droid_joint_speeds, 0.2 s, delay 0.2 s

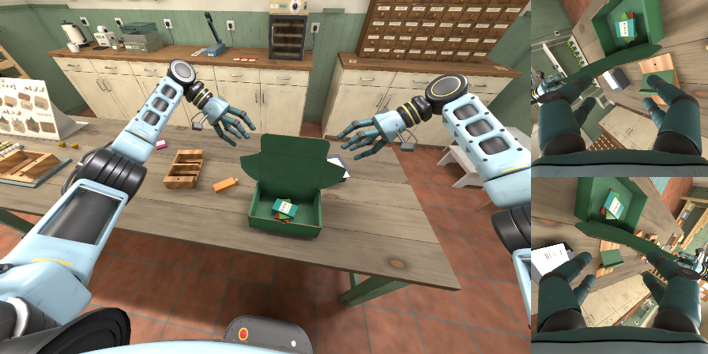R joints 78 38 -57 59 112 -93 -88, 587 -177 270, -3 71 -71, -34 66 67, 72, tips 19 -44 131, 19 44 131, -19 43 131, -19 -44 131. L joints 74 27 -41 51 97 -101 -90, 597 156 271, -7 -71 -70, 38 63 -67, 71, tips 19 44 131, 19 -44 131, -19 -44 131, -19 43 131. Torso joints 697. Base. Camera 134 11 597, 67 10 -74, 14 -99 0

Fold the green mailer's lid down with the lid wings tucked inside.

[-0.14, -0.12, -0.07, 0.03, -0.04, 0.24, 0.23, 0.36, 0.000, 0.000, 0.000, 0.000, 0.000, 0.000, 0.000, 0.000, 0.000, 0.000, 0.000, 0.000, -0.13, -0.14, -0.07, 0.03, -0.08, 0.19, 0.20, 0.36, 0.000, 0.000, 0.000, 0.000, 0.000, 0.000, 0.000, 0.000, 0.000, 0.000, 0.000, 0.000, 0.002, 0.000, 0.000, 0.00]
